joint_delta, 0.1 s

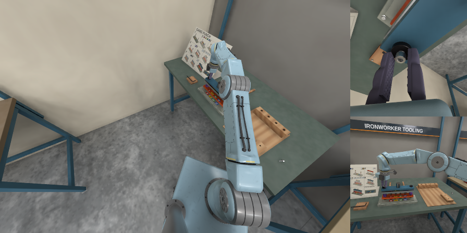R joints -17 68 6 32 -34 92 -110, 751 225 149, 5 1 -100, -98 -21 -6, 20. Torso joints 581. Camera 5 210 699, 51 20 -84, 36 -93 0

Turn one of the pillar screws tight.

R511502532499469499261500
